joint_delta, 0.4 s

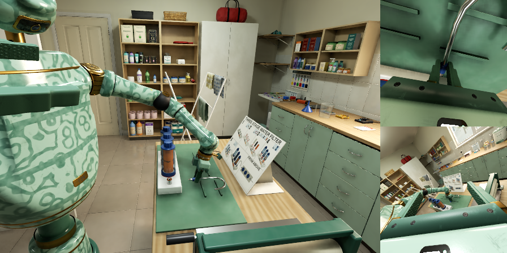R joints 16 61 26 130 -76 68 -18, 358 -246 588, 45 89 -7, 82 -44 -36, 110. L joints 68 42 -105 56 122 -80 -125, 445 384 43, -24 -5 -97, 34 -94 -3, 16. Torso joints 468. Base. Camera 578 -452 608, -19 93 -33, 98 21 2

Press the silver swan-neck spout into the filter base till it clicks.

R500500499500500500500500 L559580458770271614720484 B500500500
